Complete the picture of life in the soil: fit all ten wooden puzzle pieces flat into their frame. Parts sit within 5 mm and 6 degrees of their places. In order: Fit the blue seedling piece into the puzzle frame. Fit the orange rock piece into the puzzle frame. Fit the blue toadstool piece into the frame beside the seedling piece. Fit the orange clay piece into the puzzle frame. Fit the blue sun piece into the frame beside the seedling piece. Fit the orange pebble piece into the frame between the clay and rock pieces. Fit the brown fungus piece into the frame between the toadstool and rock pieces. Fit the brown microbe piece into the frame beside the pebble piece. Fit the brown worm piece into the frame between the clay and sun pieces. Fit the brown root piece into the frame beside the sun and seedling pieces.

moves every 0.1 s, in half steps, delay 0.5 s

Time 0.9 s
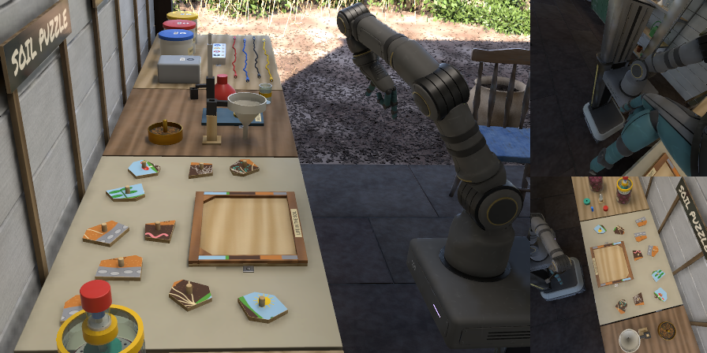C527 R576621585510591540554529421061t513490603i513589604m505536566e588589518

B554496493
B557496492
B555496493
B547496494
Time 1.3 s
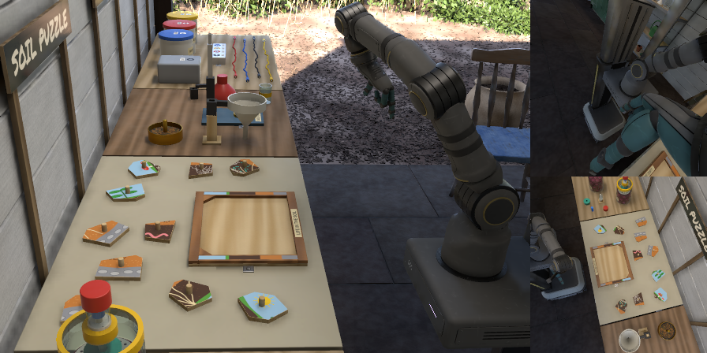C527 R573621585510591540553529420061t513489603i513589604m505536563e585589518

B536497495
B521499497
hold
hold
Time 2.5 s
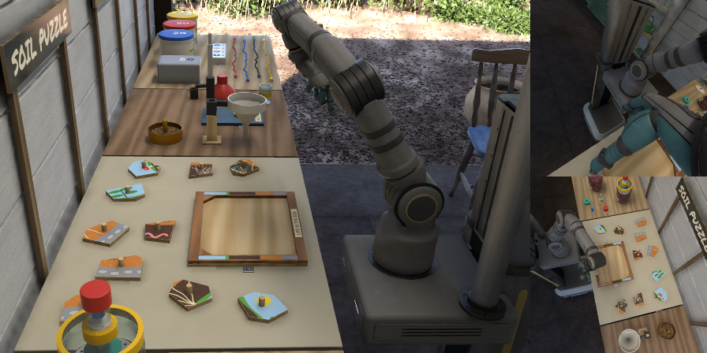C527 R539621587511591539551529419061t513489603i513589604m505536563e548589519

R397546504504424485500t500512500i500488500
R380552505506412484500t500513500i500488500
R371558505509404485500t500504500i500499500
R365562505511400486500t501510498i501490498m500500499
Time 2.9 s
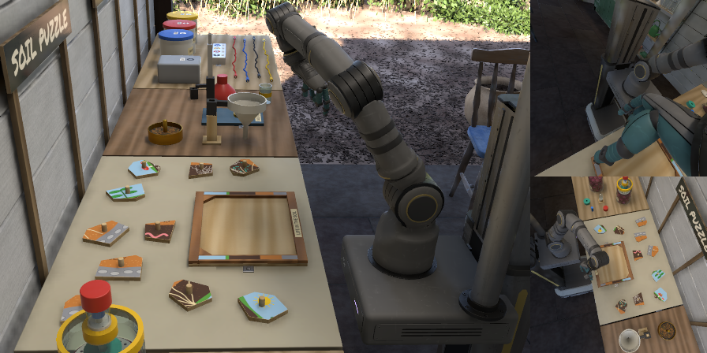C527 R535622587509591540559528424044t513500605i513577605m505536563e547590519

R363562506514398487500t500499500i500498500
R361564507517396488500t500503500i500496500
R361564507520396491500t500509499i500492499
R362564509521396493500t502527491i503475491m500500498
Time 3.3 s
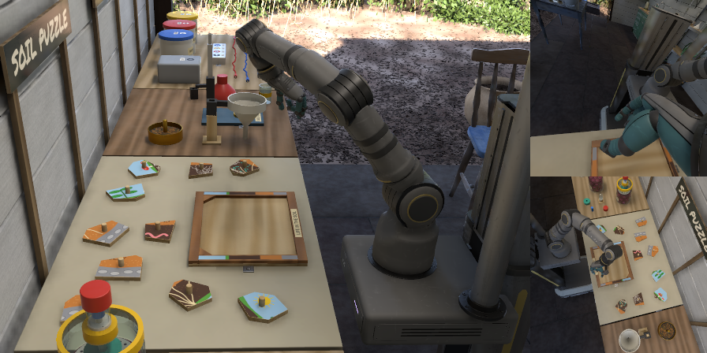C527 R519629588499590544586523454022t513515605i513563605m505536563e542593516

R362564509521396497500t499500500i499500500m500500501
R363564511520396500500t499492502i498509502m500500501
R363564513521396504500i498514504
R363566513520396506500
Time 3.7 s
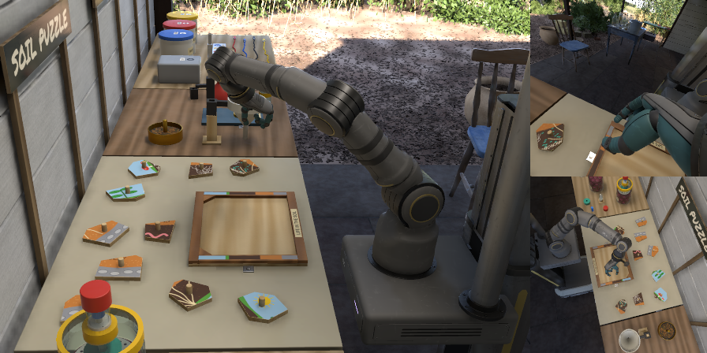C527 R497639590481587545598518507017t513518604i513559605m505536562e538597511

R363566513519396509500
R362570515518396512500
R365570516515398515500
R371570516514404516500
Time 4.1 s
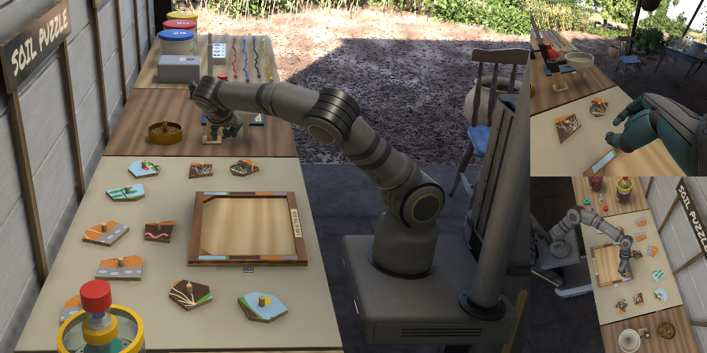C527 R475649591460583538580512559010t513524604i513555604m505536562e536599508

R383564517510414517500
R404556514507428516500
R426546515505444515500
R453534512503464512500
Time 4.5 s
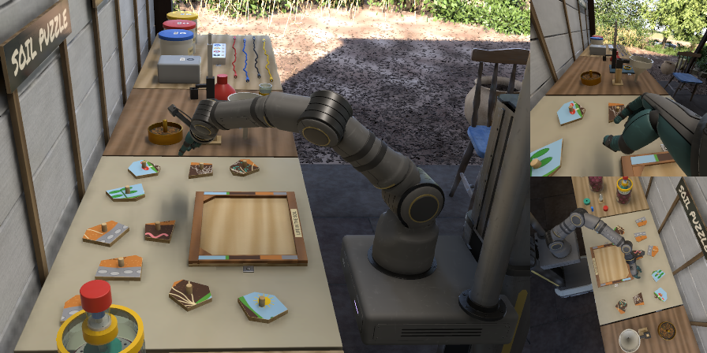C527 R453660592441579517536506593015t512520604i513558605m505536562e533602511

R474524511502480510500
R488516508
hold
hold
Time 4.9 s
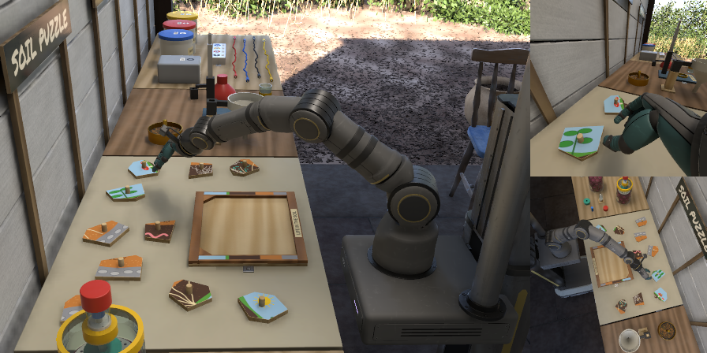C527 R435671593434575492491502600015t512520604i513558605m505536562e530607527

hold
hold
hold
R500500500
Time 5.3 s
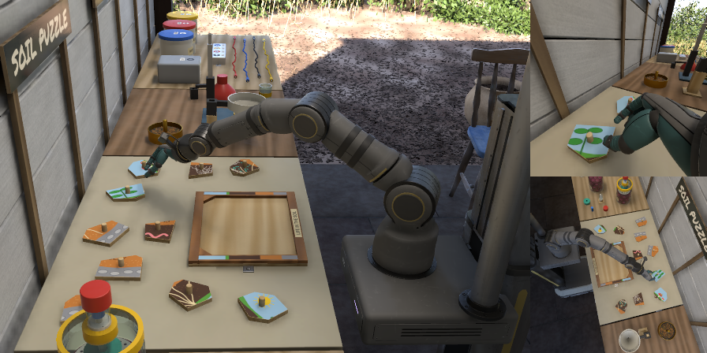C527 R430675594432572485479500598015t512520604i513558605m505536562e531612538

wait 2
R483514497
R464530492
R442546488
R433554488500498500500
R440548487
R457538491t500503500i500498500
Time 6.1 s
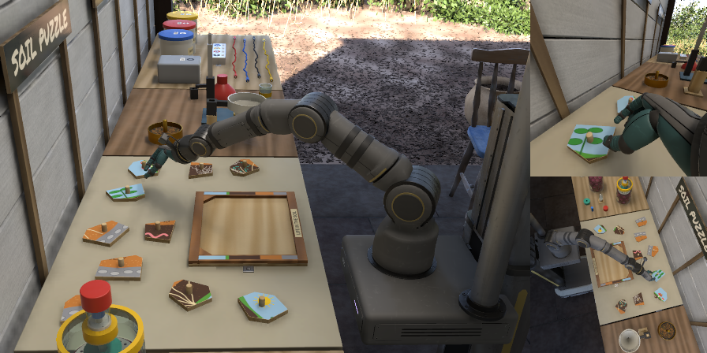C527 R430676594431571485479500598015t512520604i513558605m505536562e531612538

R475524493t500505500i500496500
R488516497t500505500i500496500
Rt500505500i500495500
Rt500504500i500495500
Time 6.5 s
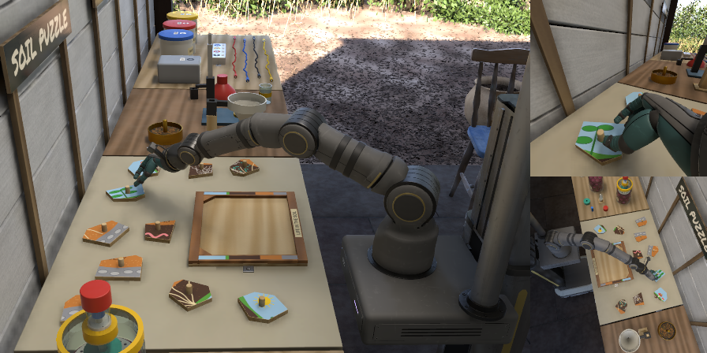C527 R422682592432571484478500598015t512520604i513558605m505536562e526621538

Rt500504500i500495500
R500500500t500504500i500495500
Rt500504500i501495500
Rt500502499i500497499
